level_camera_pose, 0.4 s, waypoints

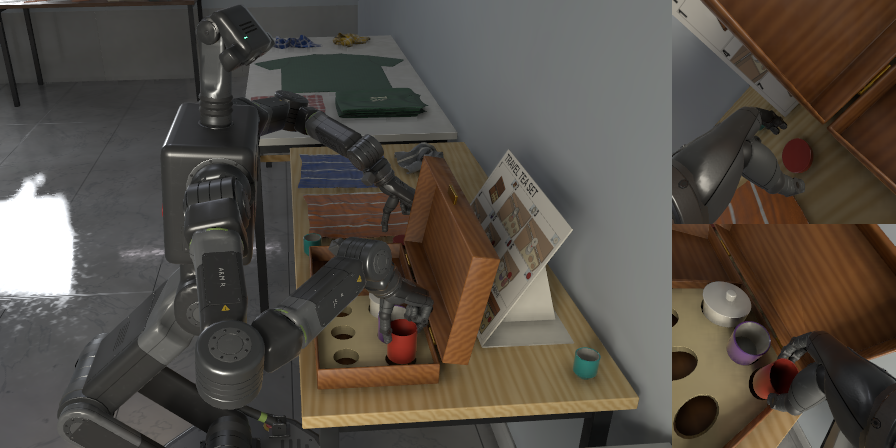R 118 775 1091, 0 100 0, 81 0 59, 48, tips 14 13 125, 24 75 125, 5 77 125, -10 43 56, -22 42 51. L 167 822 1596, -1 100 0, -99 -1 15, 81, tips 15 1 124, 24 -95 126, 6 -95 125, -10 -40 66, -22 -39 60. Base. Camera 870, 0 45 89, 100 1 0
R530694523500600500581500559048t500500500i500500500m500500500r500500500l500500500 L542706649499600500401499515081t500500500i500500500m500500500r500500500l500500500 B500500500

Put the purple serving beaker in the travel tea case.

R530696523500600500581500559034t501518498i498492499m501491498r500499500l501500500 Ll500499499
